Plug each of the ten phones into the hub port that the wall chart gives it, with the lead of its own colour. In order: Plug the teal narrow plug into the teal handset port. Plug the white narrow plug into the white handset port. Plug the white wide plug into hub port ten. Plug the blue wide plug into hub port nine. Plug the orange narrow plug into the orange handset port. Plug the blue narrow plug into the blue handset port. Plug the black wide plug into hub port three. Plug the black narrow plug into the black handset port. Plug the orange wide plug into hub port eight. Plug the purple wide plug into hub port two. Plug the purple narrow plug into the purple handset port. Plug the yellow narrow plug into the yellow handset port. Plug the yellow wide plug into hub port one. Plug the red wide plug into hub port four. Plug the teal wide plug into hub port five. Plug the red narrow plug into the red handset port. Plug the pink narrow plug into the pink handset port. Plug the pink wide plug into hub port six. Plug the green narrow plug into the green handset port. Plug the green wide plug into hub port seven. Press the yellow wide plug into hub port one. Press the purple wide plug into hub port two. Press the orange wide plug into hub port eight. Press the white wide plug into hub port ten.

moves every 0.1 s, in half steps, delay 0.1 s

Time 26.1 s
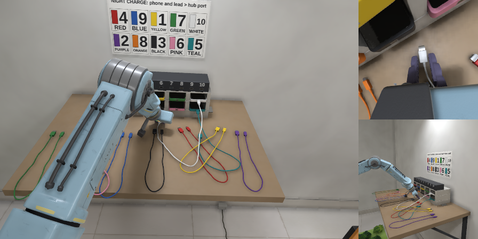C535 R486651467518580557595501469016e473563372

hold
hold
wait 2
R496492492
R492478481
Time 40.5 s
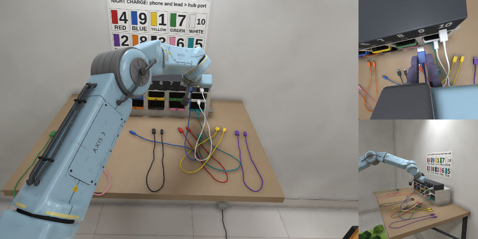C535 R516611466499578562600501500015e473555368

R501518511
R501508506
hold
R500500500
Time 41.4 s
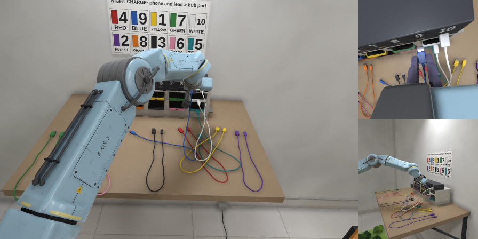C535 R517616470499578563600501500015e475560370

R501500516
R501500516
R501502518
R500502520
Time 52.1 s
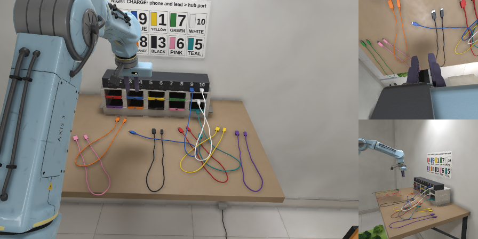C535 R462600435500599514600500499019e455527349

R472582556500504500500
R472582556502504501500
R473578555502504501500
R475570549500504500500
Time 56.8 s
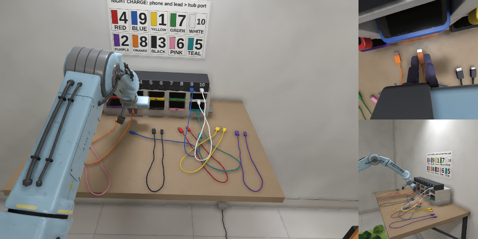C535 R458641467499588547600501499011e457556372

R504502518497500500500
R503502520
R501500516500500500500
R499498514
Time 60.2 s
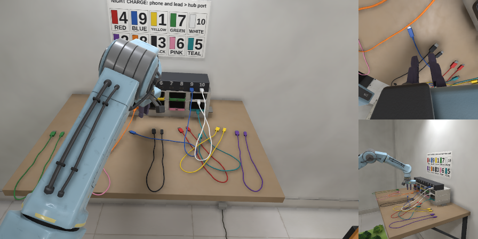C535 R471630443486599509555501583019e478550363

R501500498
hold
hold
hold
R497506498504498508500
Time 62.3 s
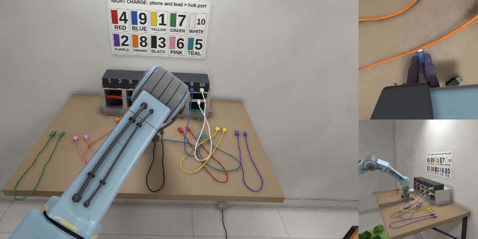C535 R460651443458588522548501588012e493563364

hold
hold
R504492498
R513476493
R527452485
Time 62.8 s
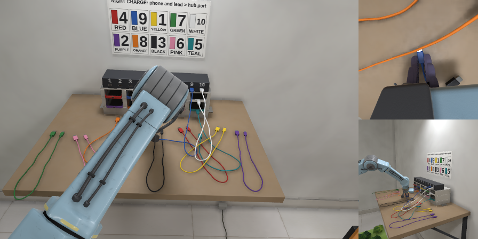C535 R461651443458588522548501588011e493563363

R535436481
R529438485
R520450493500502500500
R505468506499512502500
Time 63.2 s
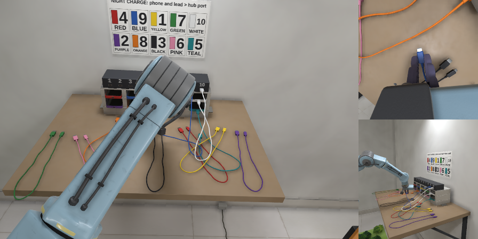C535 R467639440458588523548500588011e496555357

R494482521499526502500
R486486535500540500500
R481484544500552497500
R479482547500556497500
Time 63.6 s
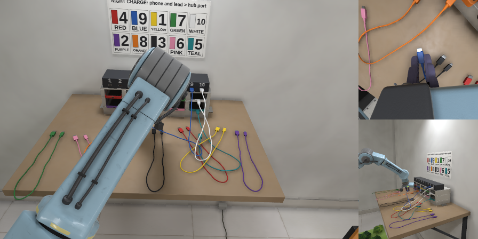C535 R467634442461588528560501580011e491551357

R478482549501558498500
R481482548500558500500
R481482548500558500500
R482484547500556500500
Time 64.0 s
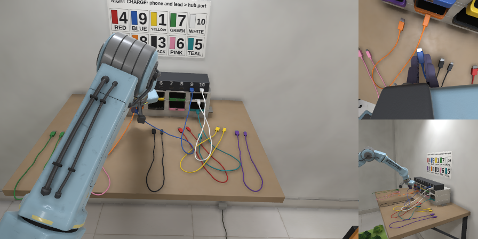C535 R462630454478588541590502544011e475546361

R483484542501552498500
R485490536500542497500
R488498529500530500500
R496510522500516500500
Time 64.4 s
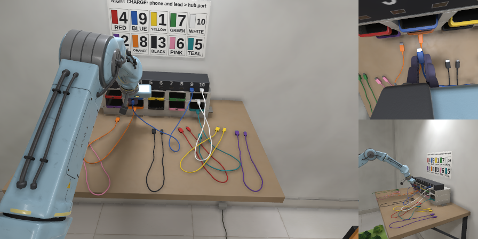C535 R458627463496589546600501507011e457547366

R499516517500506500500
hold
hold
hold
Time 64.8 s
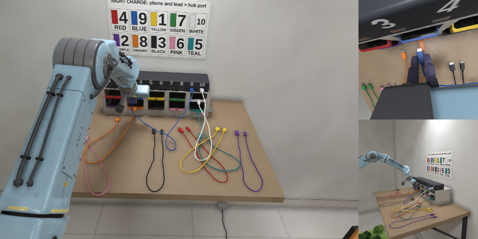C535 R458629467499589546600501499011e454550369

R500502500
hold
hold
hold
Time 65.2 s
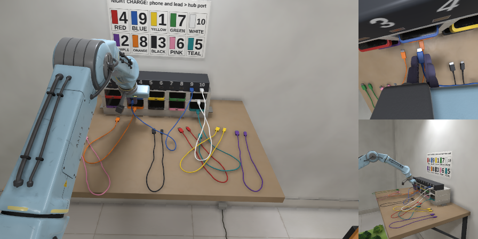C535 R458629467499589546600501499011e454550369

R503500510
R504500518
R504502518498500499500
R501500516
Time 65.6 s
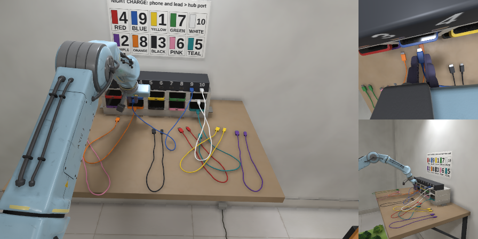C535 R458629469499589546600501499011e454552370

R499500514
R501500516
R501500518
R501500518
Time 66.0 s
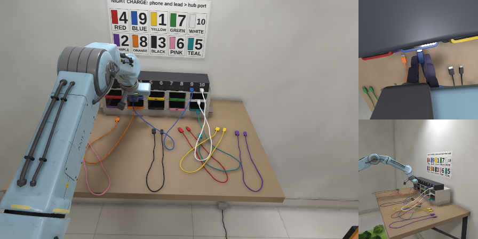C535 R458629471499589545600501499011e454556372

R500500513
R500502513
hold
hold
R501500506
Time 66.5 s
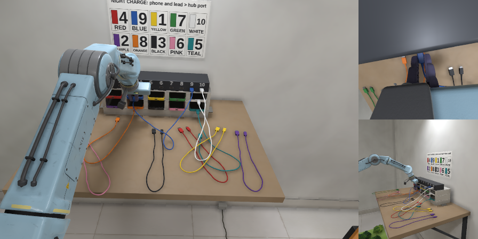C535 R458629472499590544600501499011e454557373

R500500500504500501510
R500500500503500500508
hold
hold
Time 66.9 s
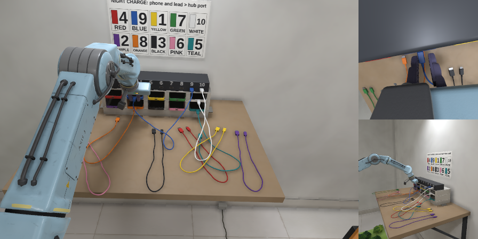C535 R458629472500589546600501499019e454556372

R500498497
R497486490
R499474482499500502504
R512470464494500501500
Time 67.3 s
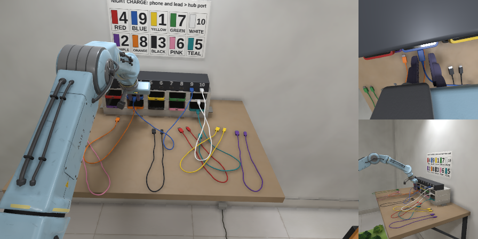C535 R458627471499589546600501499019e454555372

R532474449490500500500
R552486436483500499500
R565502429476498499500
R572512426473498499500
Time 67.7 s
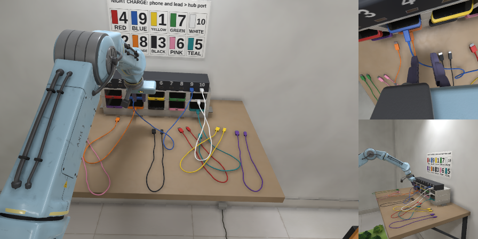C535 R466623459499593537600501499023e457546366

R573514425473500499500
R564516433477500500500
R555520441480500500500
R538518461484500501500
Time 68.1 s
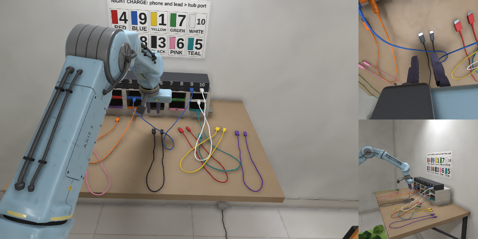C535 R479626445499598522600501500023e465542361

R521512479490500500500
R510506490
R504502495
hold
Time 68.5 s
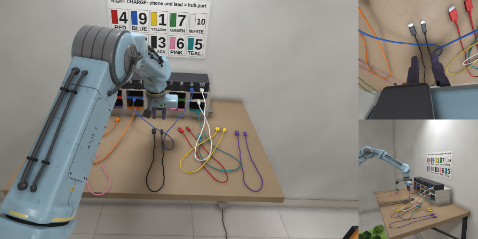C535 R485628439499599514600501500023e468542361

hold
hold
R497500490507496500500
R494500478517494501500
R494500462526490502500
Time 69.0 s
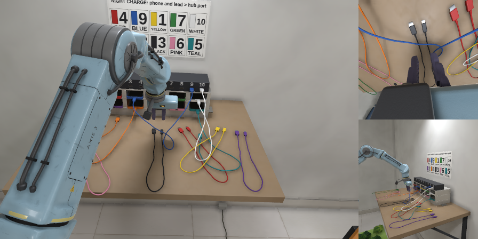C535 R484629437499598518600501502023e468541360

R488502453535486504500
R488504453536486502500
R489506461530488503500
R490522487520492503500
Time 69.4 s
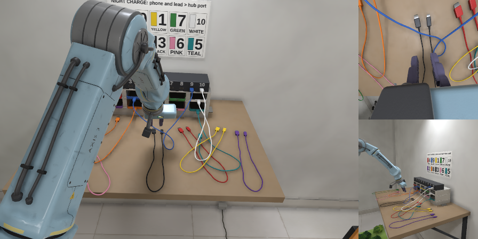C535 R482629429495592538600501510023e474531348

R495542514
R491556531
R495558536
R496556535
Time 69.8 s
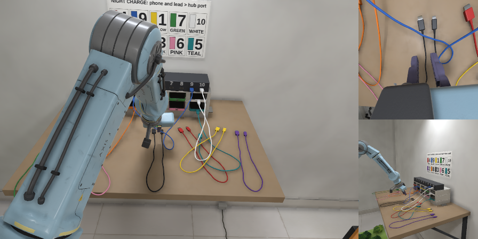C535 R480639431493589546599501514023e480535349

R496554535
R494540538
R495518542
R497502543
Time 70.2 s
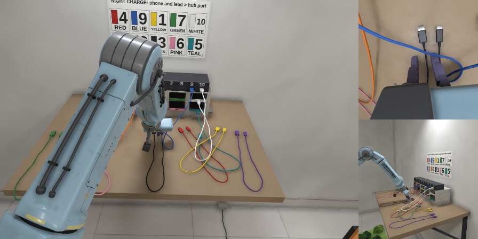C535 R479649440493589546599501513023e480545358

R499500544
R499506534
R498514519
R499516504
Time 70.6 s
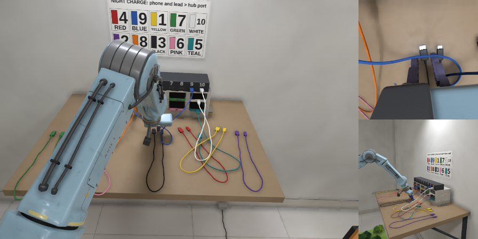C535 R479650448493589546599501513023e478550363

R500514500
hold
R500502500503500500477
hold
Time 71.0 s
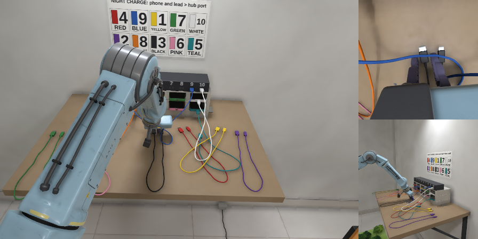C535 R479652448493589546599501513023e478552364

hold
R500502500
hold
hold
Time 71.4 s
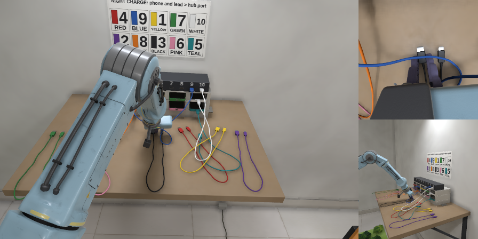C535 R479652448493588547599501513015e478552364

R496494489
R490488474
R477482455500502500500
R468482443
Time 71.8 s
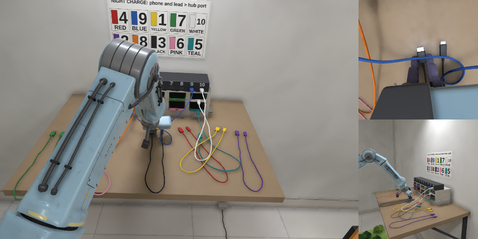C535 R477650444493588547599501513015e478549363

R465460453500504500500
R468434473499504502500
R470416490497504500500
R470406502498506499500
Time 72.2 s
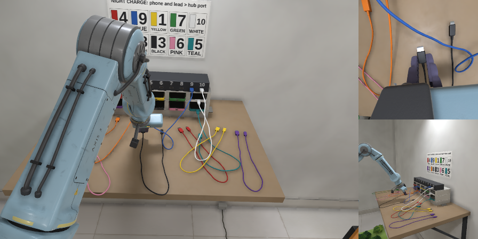C535 R470639435494588547599502510015e472538356

R468410526500508500500
R469416550500508500500
R470424565500506500500
R470434572501506498500
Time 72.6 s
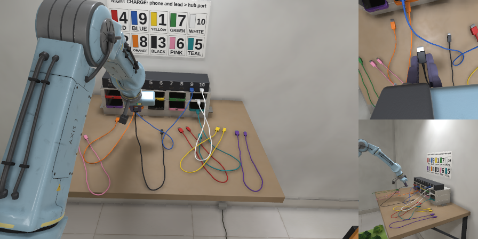C535 R464622441496588547600501505015e460530351

R466452580501508498500
R461478586500506500500
R465504582502504501500
R474520566
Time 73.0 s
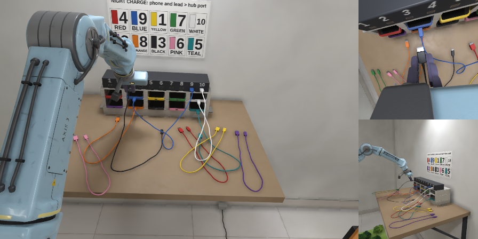C535 R456612460499588547600501500015e451536359

R486524545
R493520525
R500510510
hold
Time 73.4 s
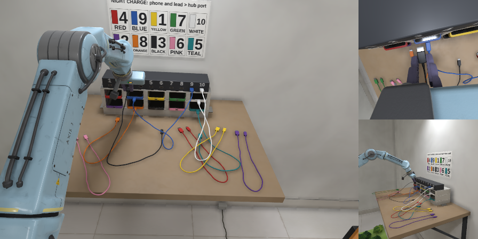C535 R453616469499588547600501500015e449546367

R500500500
hold
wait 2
R503500510
R504502518503500500500
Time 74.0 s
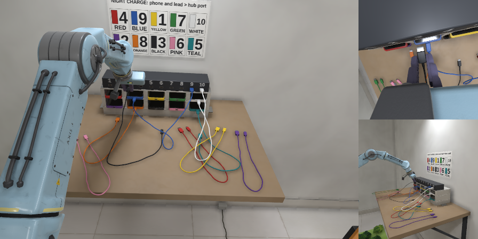C535 R454616469499588548600501500015e449547367

R504504518
R501500516
R499498517
R498500519
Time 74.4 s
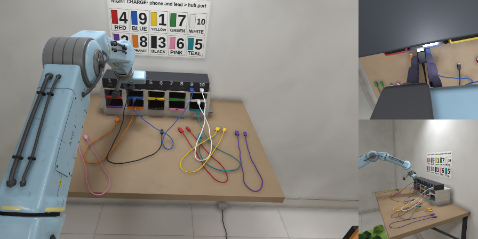C535 R454617472499587549600501500015e449550369

R499500522
R499500524
R500500520
hold
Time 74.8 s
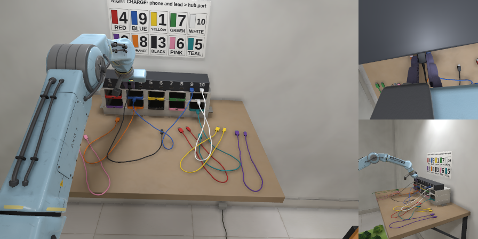C535 R454617475499588547600501499015e449554372

hold
R500500507
R500500500506498499510
R500500500503500500508
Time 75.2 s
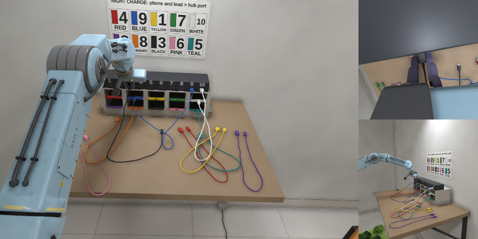C535 R454617475499588547600501499015e449554372

R501500498
hold
R500498497
R499488492
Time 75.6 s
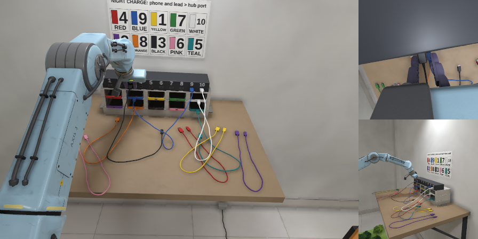C535 R454616475499588548600501499023e449553371

R498478483
R508470470497500500500
R523470457493498500496
R547482445487498500500
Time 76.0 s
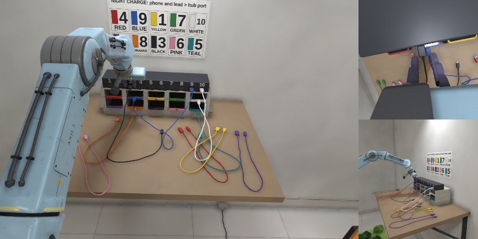C535 R454613472499588548600501499023e449548368

R562498436483498499500
R570506432482498501500
R569508430482498501500e530472475
R568514434481498498500e526480480
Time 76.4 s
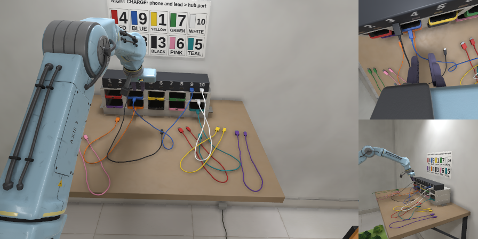C535 R466611457498593538600501501019e456540361

R568522434481498498500
R567526436480500500500
R564528436483500499500
R555526444486498499500
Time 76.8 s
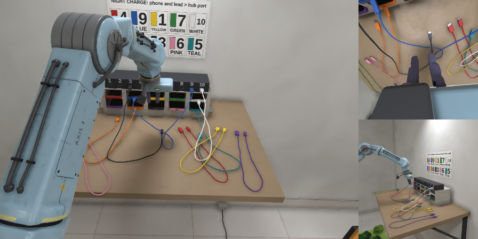C535 R481615443498597524600501501019e463536357

R548522454486498499500
R533516467488498499500
R520510480
R510504490497500500500
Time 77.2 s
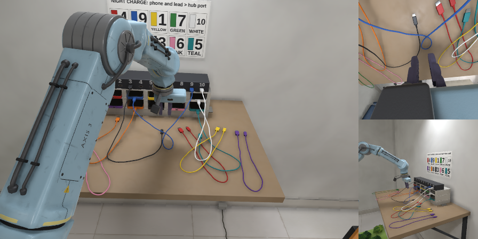C535 R491620433499599515600501502019e468535355

hold
hold
hold
hold
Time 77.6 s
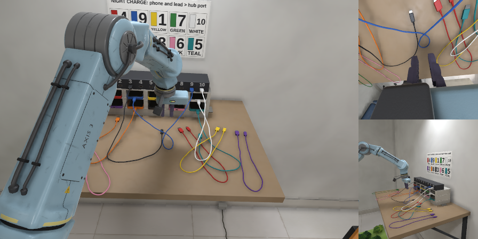C535 R493620431498599514600501503019e469535355

R495502504510500500500
R491502505520500500500
R487504507533498503500
R485508513543498503500e513472467
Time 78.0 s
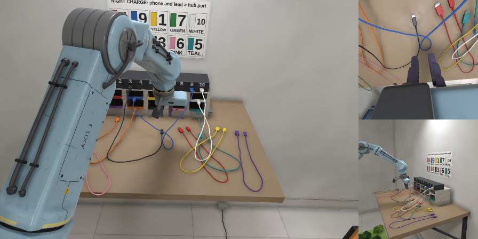C535 R491621432498597524600501503019e469534353

R485516516537500501500
R489526521526500500500
R494544528514500501500
R497556533
